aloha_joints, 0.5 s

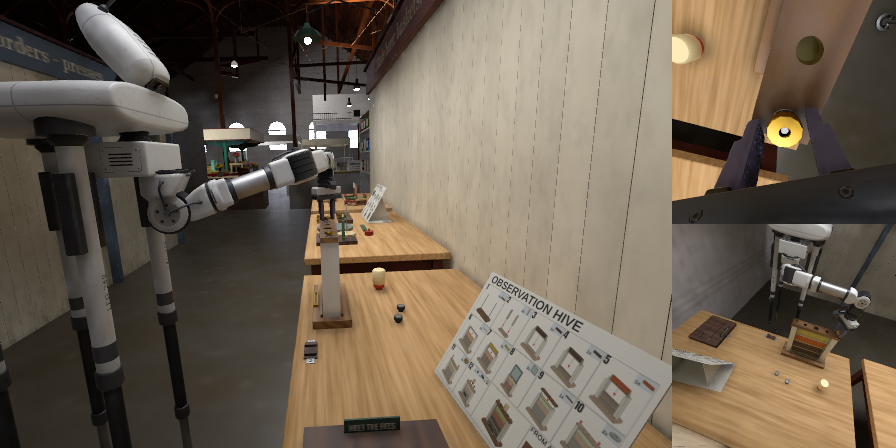R joints -10 107 -94 73 -73 91 142, 652 448 327, 0 0 -100, -86 -51 0, 38. Torso joints 675. Base. Camera 635 -913 560, 4 98 -19, 100 -4 -3
[-0.177, 1.862, -1.649, 1.281, -1.269, 1.581, 2.480, 0.35, 0.675, 0.000, 0.000, 0.000]

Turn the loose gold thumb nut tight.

[-0.172, 1.817, -1.587, 1.288, -1.336, 1.622, 1.453, 0.35, 0.675, 0.000, 0.000, 0.000]
